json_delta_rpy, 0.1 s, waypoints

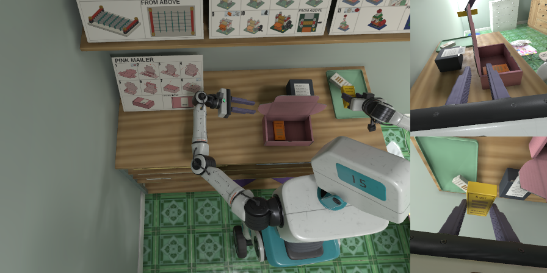R 514 -297 1029, 67 -10 -74, 14 99 0, 51. L 547 137 954, -13 -94 -30, -99 14 0, 34. Base. Camera -40 438 2203, 35 -5 -93, -13 -99 0

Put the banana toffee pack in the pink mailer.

{"right": {"position": {"x": -30.5, "y": 41.7, "z": 12.5}, "rotation": {"roll": 0.1, "pitch": 0.3, "yaw": 0.1}, "grip": 0.31}, "left": {"position": {"x": 0.0, "y": 0.1, "z": -0.2}, "rotation": {"roll": 0.4, "pitch": -0.5, "yaw": 0.0}}}
